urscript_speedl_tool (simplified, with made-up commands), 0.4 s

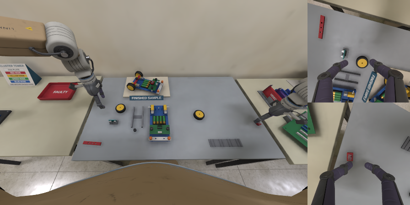R 581 523 254, -1 100 0, -94 -1 -34, 29, tips 0 -23 146, 0 22 147. L -270 444 327, -1 100 0, -28 0 96, 53, tips 0 35 146, 0 -35 147. Base. Head 0 54. Camera 1380, 0 81 58, 100 0 0

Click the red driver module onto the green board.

right: speedl(in_tool([0.018, -0.066, 0.039, 0.00, -0.01, 0.06]), a=5)
right: rq_move(196)
right: set_thumb([0.000, 0.000, 0.000])
right: set_index([0.000, 0.000, 0.000])
left: speedl(in_tool([0.000, 0.000, 0.000, 0.00, 0.00, 0.00]), a=5)
left: rq_move(147)
left: set_thumb([0.000, 0.000, 0.000])
left: set_index([0.000, 0.000, 0.000])
set_base([0.000, 0.000, 0.000])
set_head([0.00, 0.00])
